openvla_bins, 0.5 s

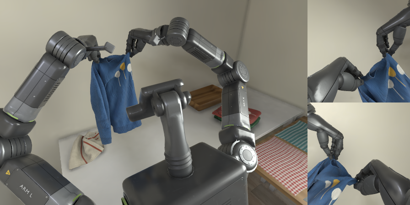R -98 -204 711, -51 51 69, -69 -72 3, 0, tips 14 36 125, 21 51 126, 3 51 128, -13 47 121, -28 49 110. L -214 -166 659, 0 33 94, 9 94 -33, 0, tips 15 -39 125, 21 -54 127, 3 -53 126, -12 -47 122, -28 -49 110. Base. Camera 675, -5 -86 -51

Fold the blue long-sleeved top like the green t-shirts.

133 127 127 128 128 129 1 128 128 128 128 128 128 128 128 128 128 128 128 128 128 128 133 127 126 128 128 129 0 128 128 128 128 128 128 128 128 128 128 128 128 128 128 128 56 67 124
